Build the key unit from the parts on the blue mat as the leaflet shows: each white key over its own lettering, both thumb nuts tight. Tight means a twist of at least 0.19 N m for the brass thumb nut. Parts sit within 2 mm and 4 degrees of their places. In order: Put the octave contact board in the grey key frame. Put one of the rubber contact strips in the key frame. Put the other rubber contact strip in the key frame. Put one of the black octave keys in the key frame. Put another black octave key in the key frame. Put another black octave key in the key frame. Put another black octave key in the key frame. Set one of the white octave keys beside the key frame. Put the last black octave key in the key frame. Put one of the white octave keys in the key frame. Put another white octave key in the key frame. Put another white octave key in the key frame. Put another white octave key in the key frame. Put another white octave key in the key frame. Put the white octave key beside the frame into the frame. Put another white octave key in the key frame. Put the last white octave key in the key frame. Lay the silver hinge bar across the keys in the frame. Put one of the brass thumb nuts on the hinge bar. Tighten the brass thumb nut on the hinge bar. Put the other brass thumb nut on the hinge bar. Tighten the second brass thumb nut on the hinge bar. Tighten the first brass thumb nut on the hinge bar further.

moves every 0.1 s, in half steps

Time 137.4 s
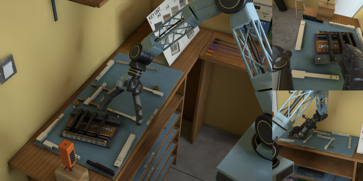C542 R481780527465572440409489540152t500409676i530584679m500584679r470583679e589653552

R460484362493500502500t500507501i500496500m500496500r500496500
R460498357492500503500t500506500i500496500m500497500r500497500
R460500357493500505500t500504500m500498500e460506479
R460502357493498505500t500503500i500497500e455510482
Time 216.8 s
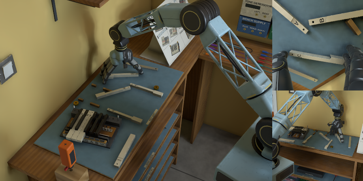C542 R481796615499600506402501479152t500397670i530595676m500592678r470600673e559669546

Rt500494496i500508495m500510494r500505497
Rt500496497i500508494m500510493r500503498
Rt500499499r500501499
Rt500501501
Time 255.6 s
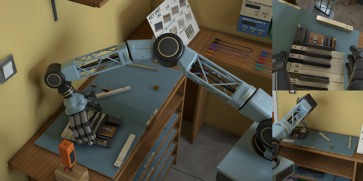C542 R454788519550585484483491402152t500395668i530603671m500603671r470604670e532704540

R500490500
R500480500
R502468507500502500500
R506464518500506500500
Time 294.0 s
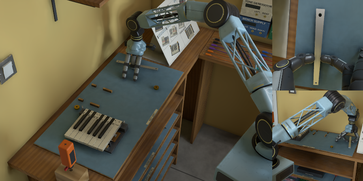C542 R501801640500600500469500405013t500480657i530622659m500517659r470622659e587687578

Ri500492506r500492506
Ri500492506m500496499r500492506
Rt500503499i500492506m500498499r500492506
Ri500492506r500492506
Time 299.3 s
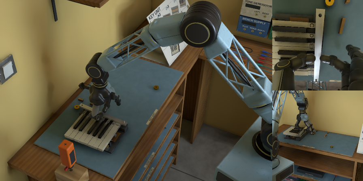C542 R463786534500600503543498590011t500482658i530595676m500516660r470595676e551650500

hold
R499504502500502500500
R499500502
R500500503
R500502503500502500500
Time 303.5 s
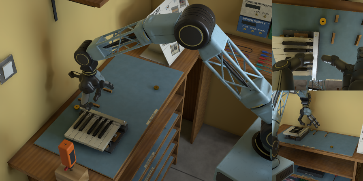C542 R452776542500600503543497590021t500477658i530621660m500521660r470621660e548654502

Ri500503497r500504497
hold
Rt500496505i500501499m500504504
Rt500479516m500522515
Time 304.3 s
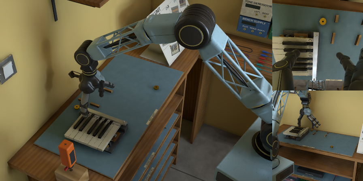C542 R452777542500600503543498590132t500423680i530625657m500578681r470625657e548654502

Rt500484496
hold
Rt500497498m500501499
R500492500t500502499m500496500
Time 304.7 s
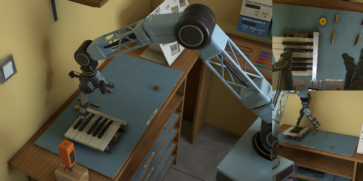C542 R452777542500600503543498590152t500409677i530625657m500590678r470625657e548654502

R500484500t500506499m500493500
R500472500t500509500m500491500
R500464500t500510500m500490500
R504466498500496500500t500510500m500490500
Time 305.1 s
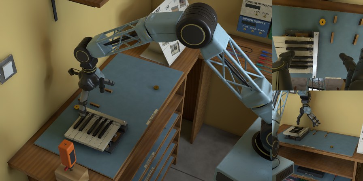C542 R452772542500600503543498590138t500418676i530625657m500579679r470625657e549652502

R508480497500492500500t500508499m500489499
R515492495500484500500t500506499m500490499
R521498491500474500500t500506500m500490500
R530498487500462497500t500506500m500490500
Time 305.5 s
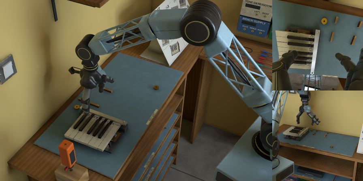C542 R455769541499600503534497594116t500427676i530625657m500566678r470625657e553649502

R536500486500454497500t500508500m500489500
R539500483500442497500t500509500m500488500e535478517
R540498484498434499500t500509500m500489500
R536500486498426499500t500509500m500489500
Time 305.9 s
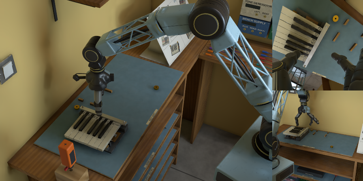C542 R462769537500600503495497600094t500435676i530625657m500553678r470625657e559645504

R529500488500422497500t500508500m500489500
R519500493500418497500t500509500m500488500
R511500499497418497500t500509500m500488500
R500500506497420497500t500509500m500488500
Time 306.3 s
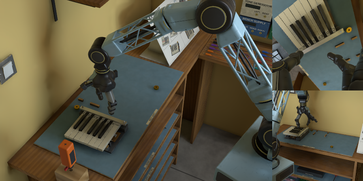C542 R466769536500600502443498582071t500444676i530625657m500539678r470625657e564643509

R492500509498420499500t500509500m500488500
R480500514498418499500t500510500m500495500
R473500519498418499500t500512500m500495500
R462502525500420497500t500512500m500498500
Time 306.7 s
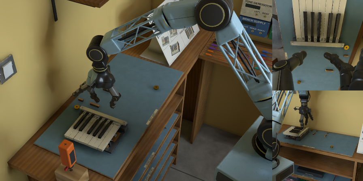C542 R463769538500600501407500538051t500455676i530625657m500530678r470625657e563646516

R452500527500420500500t500512500
R441500534500418500500
R432500539498418499500t500503499i500498502m500494499r500499501
R425504544500422500500t500502499i500499500m500499500r500500499
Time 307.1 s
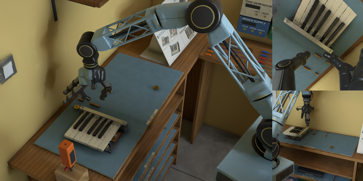C542 R452769545500600501402501482038t500466676i530625657m500527678r470625657e557656525

R421512542500428500500t500505500m500501500r500500499
R426530542500436500500t500504499i500499500m500498499r500499500
R430552538500446500500t500500501i500502499m500502500r500501499
R443570530500456503500t500502500
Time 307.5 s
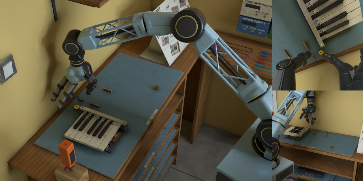C542 R437775553501600500420501440033t500469676i530624657m500525677r470624657e546672533

R453574523500466503500m500502501r500501500e459576526
R470562516502478501500t500502500
R481544510502488501500
R492522503502494501500
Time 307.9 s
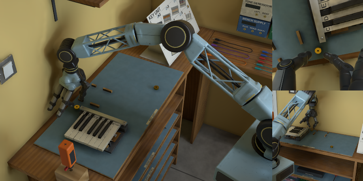C542 R430787557501600500432500427034t500470676i530625657m500528678r470625657e539685537

R497508500
R499502502
hold
hold
R502502501
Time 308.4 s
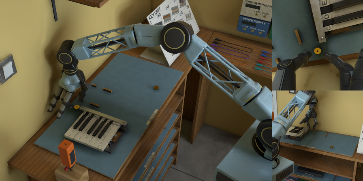C542 R430788557501600500433500426034t500470676i530625657m500528678r470625657e539686537

R500508503499500502500
R499518502
R499524502
R500528500
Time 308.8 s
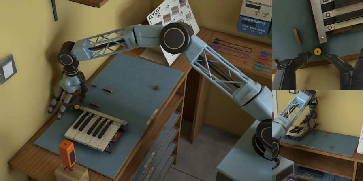C542 R430791558500600499433500426034t500470676i530625657m500527678r470625657e538687538

R500526500
R500522500
R500516500
hold
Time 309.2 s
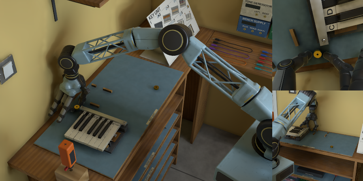C542 R429796558500600500433500426034t500470676i530625657m500527678r470625657e537689538

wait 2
Rt500503500m500496500
Rt500507500m500493500
Rt500510500
Rt500505500m500494500
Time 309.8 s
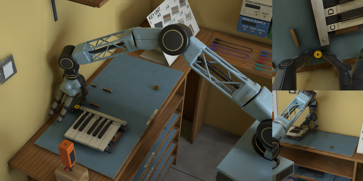C542 R430796558500600500433500426025t500474676i530625657m500522678r470625657e538689538

Rt500506500m500494500
Rt500503499m500496499
R500504497499500502500t500506498i500497502m500493497r500497502
Rt500507497i500492507m500491496r500492507
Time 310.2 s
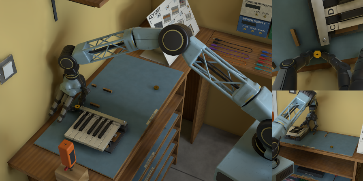C542 R430796558500600500433500426022t500475677i530624658m500520678r470624658e538689538

Ri500490509m500492497
Rt500508497i500491507m500492497r500492506
Rt500508498i500493505r500492506
Ri500493505r500492506
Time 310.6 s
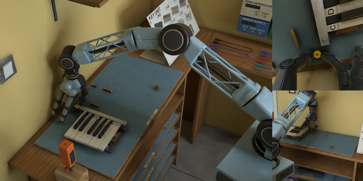C542 R430796558500600500433500426020t500476676i530613667m500519678r470615665e538689538

Rr500492505
R500500497
R500490497
R501476496r500495503
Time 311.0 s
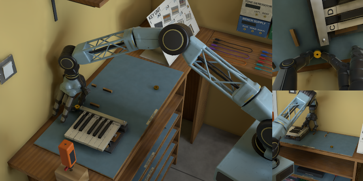C542 R430795558500600500433500426020t500476676i530607671m500520678r470606671e538689538

R508450491500494500500r500493504
R514432483500486500500
R521420473500480500500
R527426465500476500500
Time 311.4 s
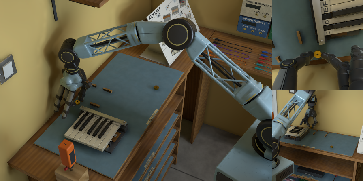C542 R432783555499600500439499421020t500477676i530607671m500520678r470599675e542681536

R530452462500472500500
R529478464500472497500
R524502473500478497500
R516510479498484499500
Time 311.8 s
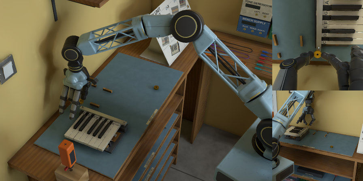C542 R437777548500600500454500411020t500477676i530607671m500520678r470599675e547673535

R509508489
R503502497
hold
hold
hold
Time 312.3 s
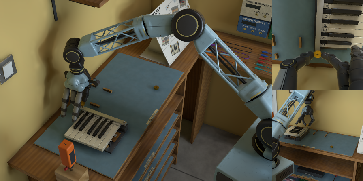C542 R438778546500600499457499410020t500477676i530607671m500520678r470599675e548672536

hold
R499500502501502498500
R499504502
R499508502
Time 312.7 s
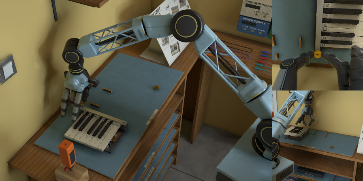C542 R438779546501600500457500410020t500477676i530607671m500520678r470599675e547673535

R500510500
R500512500
R501512498
R500510500
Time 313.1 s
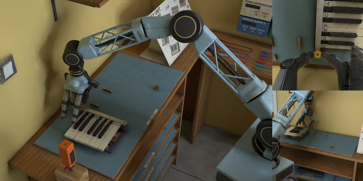C542 R438781546501600500456500410020t500477676i530607671m500520678r470599675e547673536

hold
R500502500
hold
Rt500506498i500501499m500492498r500499500
Rt500504499i500503498m500495499r500501499
R500500500500510500500i500504497r500505497e503500503
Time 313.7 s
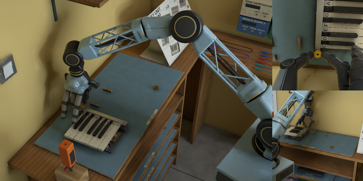C542 R438782546501600500456500410020t500477676i530608670m500521678r470598675e546674536

R502500501500528503500m500494498r500507496e504494498
R503502500500548503500i500503498r500506496
R503500500500562500500t500505498i500500499m500492497r500503498
R502500501500568500500t500505498i500498501m500491497r500499500
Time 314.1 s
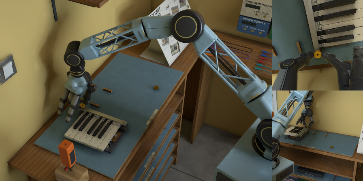C542 R439782546500600500433500426020t500477676i530612668m500521678r470605671e547672534

R502500501500570500500t500506498i500497502m500490497r500496503
R503498500500570500500t500507498i500492505m500489497r500493504
R503500500500570500500m500488496r500493504
R503500500499554502500t500507498i500495503m500487496
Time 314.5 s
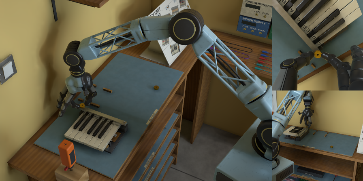C542 R439782546500600500406500467019t500478676i530604672m500520678r470599674e545670529

R503500500499528502500i500496502r500496502
hold
hold
R501498498501494498500t500505498i500498501m500490497
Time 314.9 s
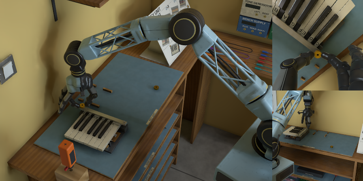C542 R439782546499600500402499479019t500478676i530601674m500521678r470596676e545669528

R500498500501484498500t500502499i500501500m500497499r500501500
R500494500500454500500t500499500m500500499
R500492500498426499500m500501500
R500492500500410500500t500499500e511514536
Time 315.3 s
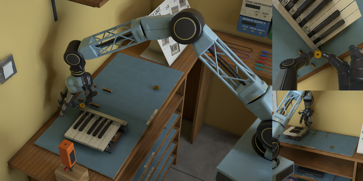C542 R439781547500600500412500452022t500477676i530602674m500523678r470597676e546670530

R498496499500406500500m500500499
R502500501500406500500t500496500m500502500
R500500500500408500500t500493500i500507495m500506500r500509495
R500500497500408500500t500494500i500511493r500518489
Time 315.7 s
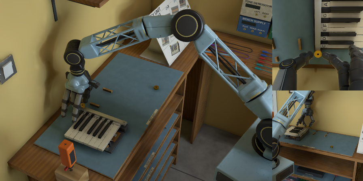C542 R439781546500600500459500409027t500474676i530603673m500524678r470598675e548673537

R498498499501408498500i500513491r500520487
R498500499501406498500i500514490r500517487
R498502499500406500500i500512491r500511491
R502500501500408500500i500509493r500507494
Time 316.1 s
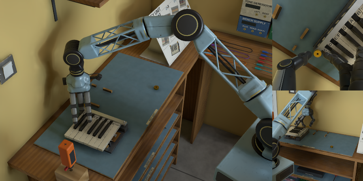C542 R438781546501600500523500403035t500470676i530620661m500528678r470620661e549677542

R500500500500408500500r500505497e506522529
R498504499500408500500
R500506500500408500500i500502498
R500506500500408500500i500501499
